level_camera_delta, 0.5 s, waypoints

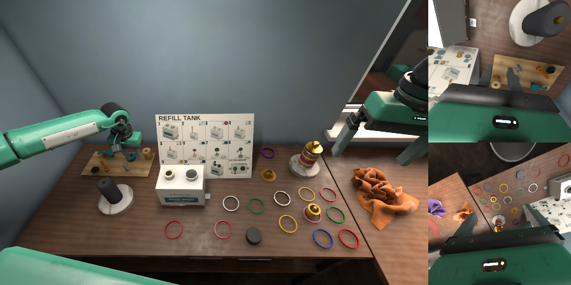R 305 277 242, 0 100 0, -98 0 19, 110. L -328 586 499, -1 100 -1, -100 -1 2, 35. Base. Camera 749, 0 71 70, 100 0 0

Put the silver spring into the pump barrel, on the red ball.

R500500500 L414555544501490500500 B500500500
